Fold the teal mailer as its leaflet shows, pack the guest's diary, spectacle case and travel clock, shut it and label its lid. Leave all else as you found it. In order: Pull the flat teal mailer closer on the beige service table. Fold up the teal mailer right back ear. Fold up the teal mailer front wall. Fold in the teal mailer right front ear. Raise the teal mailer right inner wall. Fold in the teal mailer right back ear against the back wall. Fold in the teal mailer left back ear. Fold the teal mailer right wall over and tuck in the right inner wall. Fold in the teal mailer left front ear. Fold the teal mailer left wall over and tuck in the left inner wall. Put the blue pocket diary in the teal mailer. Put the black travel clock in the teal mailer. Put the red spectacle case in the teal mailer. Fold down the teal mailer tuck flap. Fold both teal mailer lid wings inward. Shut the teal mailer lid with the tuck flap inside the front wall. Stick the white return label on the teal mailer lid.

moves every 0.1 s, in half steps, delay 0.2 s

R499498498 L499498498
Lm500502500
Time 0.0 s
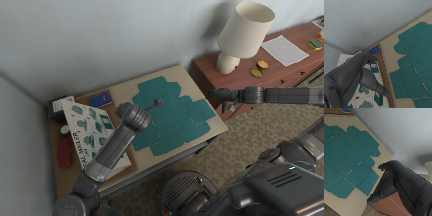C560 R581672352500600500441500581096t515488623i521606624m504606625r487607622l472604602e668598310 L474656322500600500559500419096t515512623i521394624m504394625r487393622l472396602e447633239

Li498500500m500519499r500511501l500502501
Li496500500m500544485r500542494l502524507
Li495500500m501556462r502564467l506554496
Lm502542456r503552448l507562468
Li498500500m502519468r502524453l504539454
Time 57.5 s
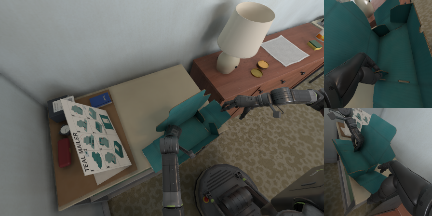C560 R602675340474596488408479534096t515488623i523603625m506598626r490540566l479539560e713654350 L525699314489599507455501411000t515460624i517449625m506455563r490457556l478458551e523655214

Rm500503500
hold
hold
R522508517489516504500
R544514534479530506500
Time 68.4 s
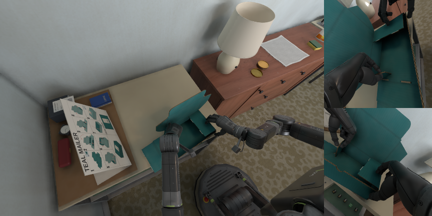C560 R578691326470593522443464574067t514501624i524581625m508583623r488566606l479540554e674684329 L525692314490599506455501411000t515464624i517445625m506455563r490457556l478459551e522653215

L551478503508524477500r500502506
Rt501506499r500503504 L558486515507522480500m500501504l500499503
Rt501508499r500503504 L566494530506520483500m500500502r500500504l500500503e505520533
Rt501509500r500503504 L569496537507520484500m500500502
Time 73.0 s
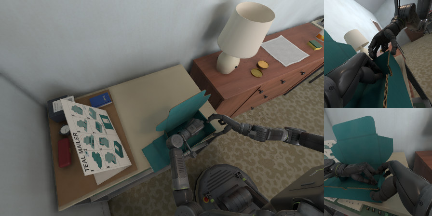C560 R578690326421560487464472589062t513505623i523580625m509584623r488583622l479540554e698699318 L567702331553576537443564449000t515461625i517451625m506456573r490459565l479461559e537682227

R496496495t499505502 L519494510m500500501r500500501l501500501
R493496494499500503500t500507501 L522494513t500495498i500497500
R490494491t501508499 L528494515
R487494490t502509498r503499500 L531494513
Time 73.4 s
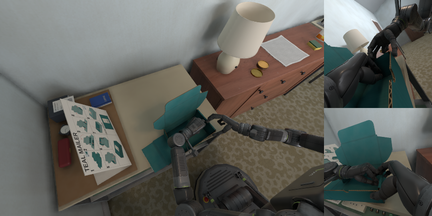C560 R577690326418555485465473590063t511504625i523580625m508584623r487584621l479540554e699700316 L570701333552577537443564449000t514464625i518453624m506456572r490460564l479461558e537683228

R486494486t501499498r503498501 L534492514i500494501r500500499l500500499
R485494484t501497499r505496501 L534494514m499499500
Rt501494500r507494503 Lr500500498l500500498
R482498481t501493500r507493503 Li500492502m499498501
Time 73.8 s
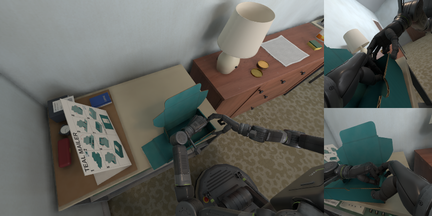C560 R577689327418556488468473591058t512508623i523580625m508583623r484586620l479540554e697701315 L572700335552576538444564448000t514465625i518456623m507459569r490459564l479461558e538683230

Rt500493500 L525500503i500492502r500499498
Rt500498501r507492503 Li500491502m499497502l500499499
R482498481t499503501r507492502 Lt501491497i500490502m499497502
Rt500506501r507491502 Lt501492497i500490502r500500499
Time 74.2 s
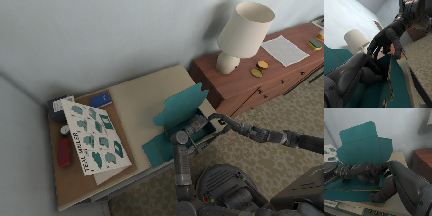C560 R577689327418557489469473591067t512500623i523580625m508583623r484584622l479540554e697701314 L573700336552576539444565448000t513467625i519458622m507459567r490459562l479461556e538683231

Rt500505500r507491500
Rt500505500r507492499 Lm500498503
Rt501508499r506494498 L528500506t501493498i500490503
Rt502511499r506496497 L530502505m500498502l501500499
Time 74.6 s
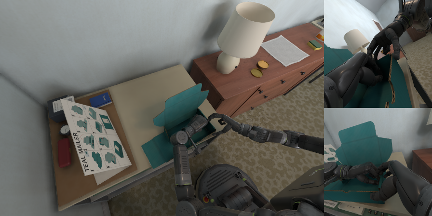C560 R577689327418557490470473591065t512502624i523583625m508583623r485583623l479540554e697701314 L572700336553576539444565449000t513466624i519457621m506458566r490459561l478460555e538683231

R481502480t502511499r506497497 L528508506
R480504478 L528512506i500490503
R480504478t501504500r507495500 L527514504i500490503
R480504478 L526514505t501495498
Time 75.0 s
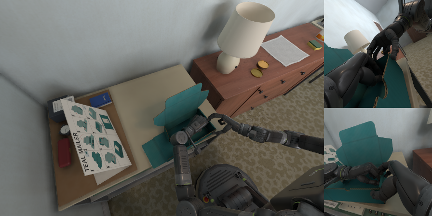C560 R577689327418556489470473591058t513510623i523583625m508583623r486585619l479540554e697701314 L573700336554575539445566449000t513465624i519457621m507457566r490459561l479460555e539684231

R480506478t499493501r501497503 L526518505
R478508479t499488501r502493503 L526522505t501495499
Rr502493503
Rt500498500r504493503 Li500490504
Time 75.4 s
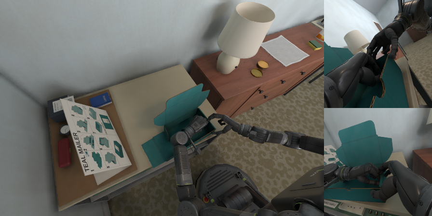C560 R578690327417555489470472591060t513508624i522583625m508584624r486587620l479540554e697702313 L573701336553575540445566450000t513465623i519456621m507457567r490459561l479460555e539685231

Rt500503500r506493503
Rt500505500r507493503 Lt501496499
Rr507492503
Rr507490502
Rr507488501
Rr506485499
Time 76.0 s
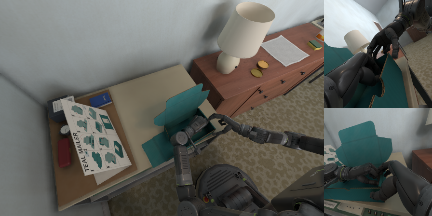C560 R578690327418556491470472591063t513505624i523583625m509583624r487587622l479540554e698702313 L573701336553575540444566450000t512465624i519456621m507457567r490459561l479460555e540685231

Rr506484498
Rr505483498
Rr505483498
Rr505483498
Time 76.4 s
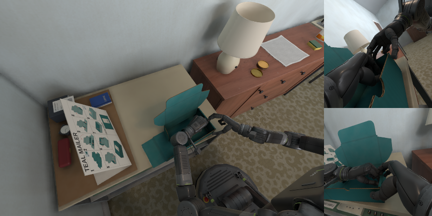C560 R578690328418556491471472591061t513505624i523582625m509582623r488586622l479540554e697702313 L573701336553575540444566450000t512465624i519456621m507457566r490459561l479460555e539685231

Rr505484498
hold
Rr505486499
Rr505487500
Rr505488501
Rr505489501
Rr505490502
Rr505490502
